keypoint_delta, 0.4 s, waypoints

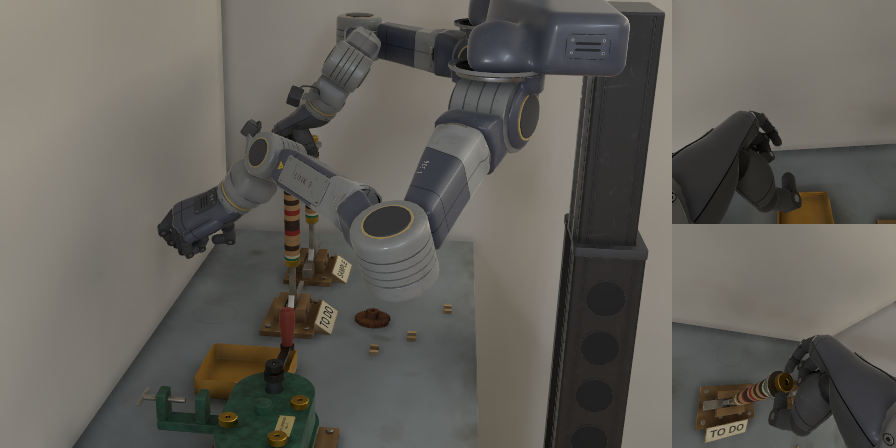R -75 489 1605, 1 100 -1, -77 1 64, 16, tips 16 25 107, 17 68 108, 7 45 63, -10 42 56, -22 41 51. L -211 529 1348, -8 86 50, 99 0 15, 24, tips 16 -19 106, 17 -74 108, 7 -43 74, -10 -40 66, -21 -39 59. Base. Camera 782, 0 34 94, 100 -1 0

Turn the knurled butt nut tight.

R498501500505499523498499477t500500500i500500500m500499510r500498506l500498505 L500500500505500500496500499t500500500i500499500m500500500r500499499l500500500 B500500500
